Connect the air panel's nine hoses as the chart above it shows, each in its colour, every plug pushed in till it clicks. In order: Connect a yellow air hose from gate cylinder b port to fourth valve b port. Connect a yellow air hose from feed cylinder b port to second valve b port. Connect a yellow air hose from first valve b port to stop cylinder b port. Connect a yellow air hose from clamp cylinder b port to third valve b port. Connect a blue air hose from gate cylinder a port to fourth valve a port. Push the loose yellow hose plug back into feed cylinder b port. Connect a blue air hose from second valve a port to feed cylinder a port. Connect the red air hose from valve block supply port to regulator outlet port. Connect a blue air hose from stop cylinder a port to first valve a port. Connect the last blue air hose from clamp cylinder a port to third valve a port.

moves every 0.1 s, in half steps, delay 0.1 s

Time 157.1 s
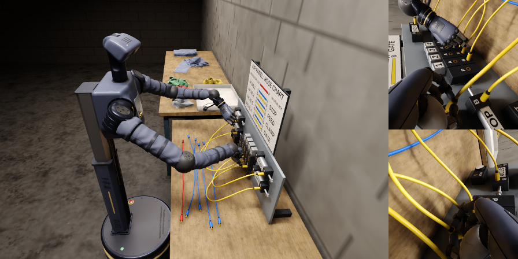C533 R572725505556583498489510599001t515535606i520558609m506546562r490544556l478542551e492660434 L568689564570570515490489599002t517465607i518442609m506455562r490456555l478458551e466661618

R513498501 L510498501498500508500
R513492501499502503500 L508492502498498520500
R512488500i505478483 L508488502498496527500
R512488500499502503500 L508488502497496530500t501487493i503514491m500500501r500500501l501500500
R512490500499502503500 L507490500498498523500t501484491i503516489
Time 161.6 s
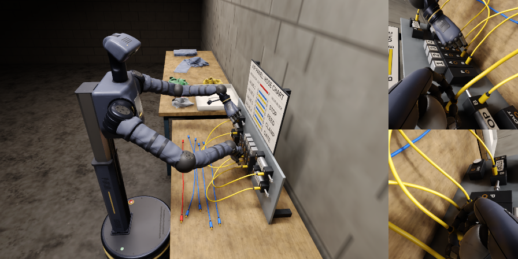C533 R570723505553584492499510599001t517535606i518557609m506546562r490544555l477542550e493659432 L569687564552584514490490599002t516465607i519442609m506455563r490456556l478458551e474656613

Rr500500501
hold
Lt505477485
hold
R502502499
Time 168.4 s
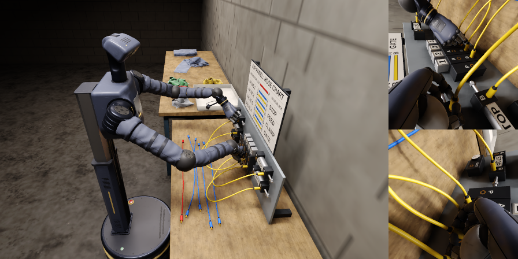C533 R573722505554584491501510599000t515536606i519557609m506546562r490543556l478542551e493659434 L571686564569571514491489599002t521465607i518441608m506455563r490457555l478458550e469660616

L473506503t501502500
L478504499e488498515
Lt500499500
Lt499500500i500499500m500501503r500501502l500501501
Lt497500499m500501506r501504504l501503503
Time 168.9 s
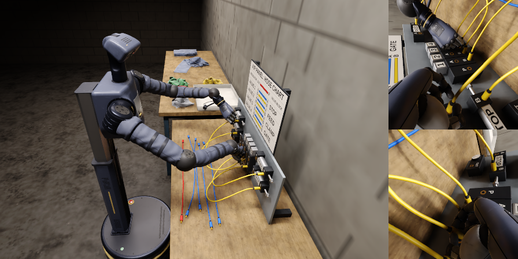C533 R573723505554584491501510599000t516536606i519557609m506546562r490543556l478542551e493659434 L567687564569571514490489599004t522467607i518441607m506455563r490457555l478458550e466660619

Lt497500499r500501505l500502504
Lt497500499m500500506r500501503l501502506
Lt498500500m500500506r500500506
Lm500500502l501500504
Lm500500502r500501505
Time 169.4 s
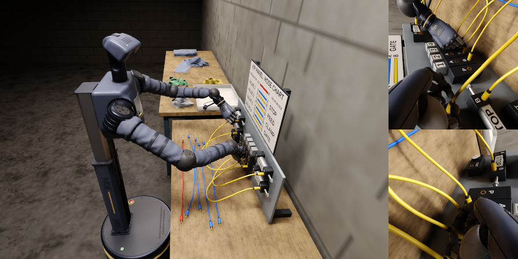C533 R573723505554584491501510599000t516536606i519557609m506546562r490543556l478542551e493659434 L567687564569571514490489599004t518467606i518439607m506456572r490459563l478461557e467660619

Lm500500502r500500502l500500502
Lm500500502
hold
Lt499495500i500505500m500500501
hold
Lt500496500
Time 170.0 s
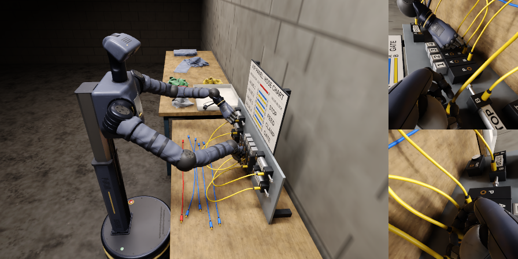C533 R573723505554584491501510599000t516536606i519557609m506546562r490543556l478542551e493659434 L567687564569571514490489599000t517464606i518442608m507456574r490460566l478461560e467660619

Li500501500
Lt501499498i501504498
Lt502490493i503513493m500500497r500500498l501500498
Lt503482487i505520486r500500497
Lt503479485i505522484m500500497l501499497
Lt503478485m500500497r500500497
Lm500500497r500500497l501500498
L507502503t503477484i505522483m500500497l500500498
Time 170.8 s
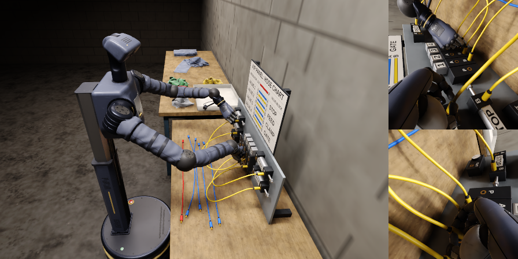C533 R573723505554584491501510599000t516536606i519557609m506546562r490543556l478542551e493659434 L567687564569571514490489599000t518463606i519444608m507456570r490460562l479460556e467660619

L515502505i505523483m500500497r500500497l500500498
L523502507
L530502507m500500497r500499497l500499498
L531502509
Rt504519488i504480486r500500499 L529504508m500500497r500499498l500499498
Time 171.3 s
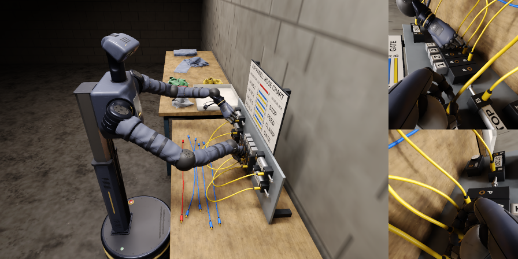C533 R573722505554584491501510599000t515536606i519557609m506546562r490543556l478542551e493659435 L568687564568572514491489599000t518463606i519444608m507456566r490459558l479460553e468660617

Rt504519489i504481487
Rt505521487i505479485 L524504508
Rt504519489i504481486 Lm500499499r499499499l500499499
R506506501t505522486i505478483
R498502501t505523485i505477482
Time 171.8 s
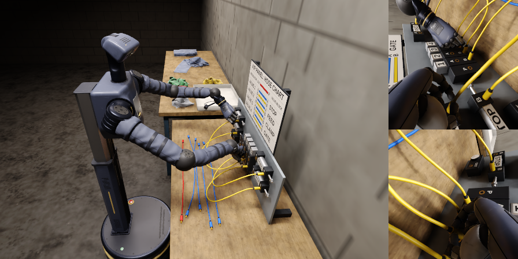C533 R573722505554584491501510599000t515536606i518557609m506546562r490543555l478542550e493659435 L568687564568572514491489599000t518463606i519444608m507456563r490458557l478458551e468660617

R493504500t505521487i505478484
R488506500t504517490i503482488m500500499
R491506501t503513493i502486491r500501499l500500499
Rt503511495i502488493r500500499
hold
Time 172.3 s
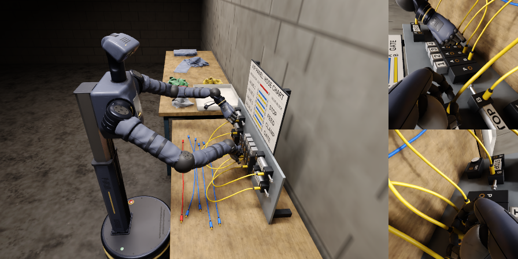C533 R570721505554584491502510599001t515536606i521557609m506546562r490544555l478542550e492659431 L568687564568572514491489599000t519463606i519444608m507455563r490458556l478458551e468660617

Rm500500501r500500501l500500501
hold
hold
R508506502
R511508503
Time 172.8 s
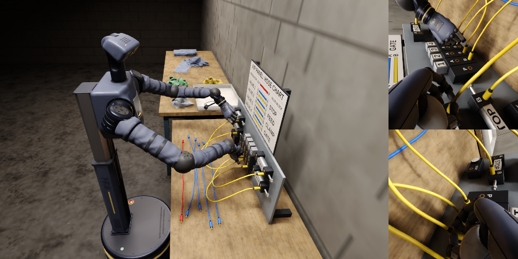C533 R570721504554584491501510599001t515535606i518557609m506546562r490544556l478542551e492659432 L568687564568572514491489599000t519463606i519444608m507455563r490458556l478458551e468660617

R514510503
hold
hold
hold
R482500497e496492474
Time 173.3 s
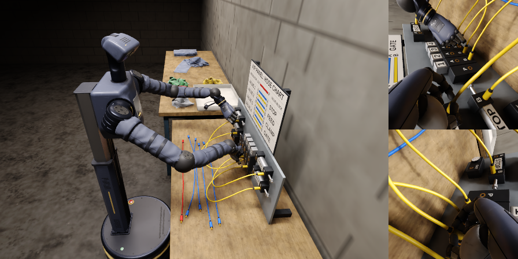C533 R570722505554584491501510599001t515535606i518557609m506546562r490544556l478542551e493659433 L568687564568572514491489599000t519463606i519444608m507455563r490458556l478458551e468660617

R455494493500504500500
R438494487500516500500
R433498483498530501500t503514492i503486490r500499500
R439496482499536498500t504517491i504484489
R448498481498538497500t504519489i504482487
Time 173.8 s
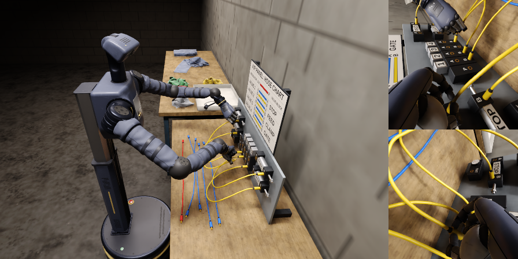C533 R555719501553583482516511598001t515535606i518557609m506546562r490543556l478542551e486662420 L568687564568572514491489599000t519464606i519444608m507455563r490458556l478458551e468660617

R452502480498538497500t504521487i504480485
R454504479499538498500t504523485i505478483
R457504480499538498500t505523484i505477482
R460504481496538498500t505523485
R462508481496538498500
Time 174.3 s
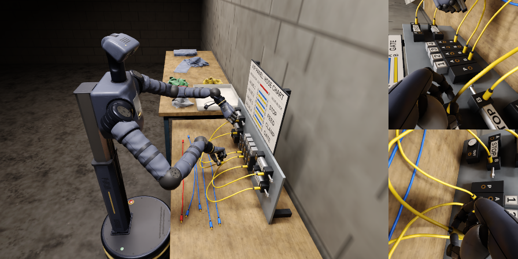C533 R540718494546581465549510587000t515536606i519557609m506546562r490543556l478542551e477671417 L568687564568572514491489599000t519464606i519444608m507455563r490458556l478458551e468660617

R463508483499538498500
R462510481499538498500
R464510480496536498500
R467512481496536498500
R468512482497538499500
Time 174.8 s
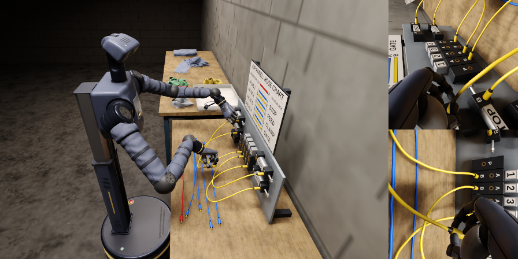C533 R528719488534579450576508565000t515536606i519557609m506546562r490543556l478542551e471678420 L568687564568572514491489599000t519464606i519444608m507455563r490458556l478458551e468660617

R467514481497538499500
R468514482496538498500
R468516482498536497500e487520520
R469518481499536498500
R471520480497538499500t505521487i504478484
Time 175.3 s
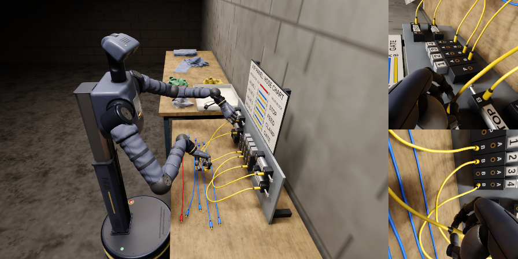C533 R517722482517578440594506535000t515536606i519557609m506546562r490543556l478542551e467685425 L568687564568572514491489599000t519464606i519444608m507455563r490458556l478458551e468660617

R472522482497538499500t506522486i505478483
R473522484496536498500t505520488i504480485
R473524484496536498500t505519488i504480486
R476526484499536498500t504515491i503484489m500500499r499501499l501500499e442544536
R478530483499538498500t504511494i502488492e409560550
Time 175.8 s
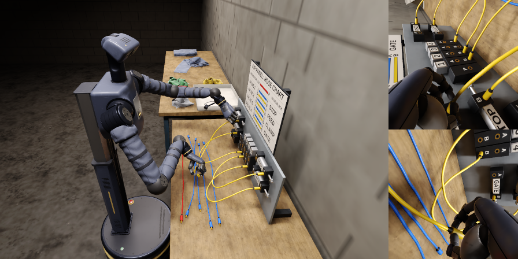C533 R507727477498577436600503501000t515536606i518557609m506546562r490543556l478542551e458693432 L568687564568572514491489599000t519464606i519444608m507455563r490458556l478458551e468660617

R474536481496538498500t504512494i502487492e407552556
R475540483496536498500t504515492i503485490l500500501e423536550
R478548483498536497500t504518490i503483488m500500501e442524543
R483554485498536497500t504519488i501481486e460516537
R489556490497528499500t505519489i503481487e473510529
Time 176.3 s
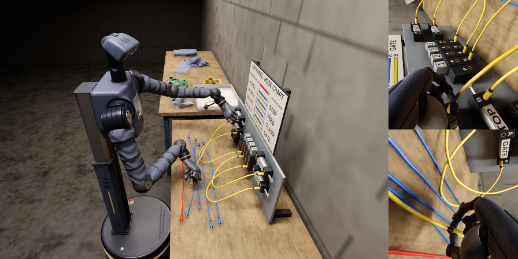C533 R498737472478577440594501466001t515536606i519557609m506546562r489544555l478542551e440702444 L568687564568572514491489599000t519464606i519444608m507455563r490458556l478458551e468660617

R494552494497518499500t504514492i502485490m500500499l500500499
R501542497500508500500t504511495i502488493m500500499
R504532500l501500500
R506520501t503512494m500500501
hold
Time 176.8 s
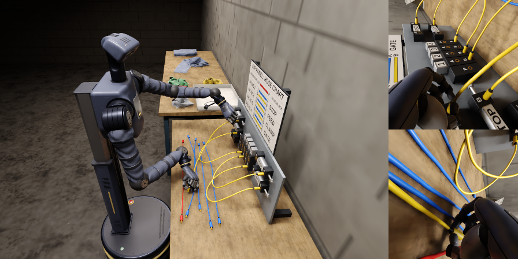C533 R496747470472577443589500455001t515535606i518558609m506546562r489544555l478542550e437703447 L568687564568572514491489599000t519464606i519444608m507455563r490458556l478458551e468660617

Rt504513493i503487491
Rt504515492i503484490r500499500
Rt504518490i504482488
Rt504514493i503486491m500499502r500499502l500499501
Rt503504498i501497495m500499505r501497503l501498505
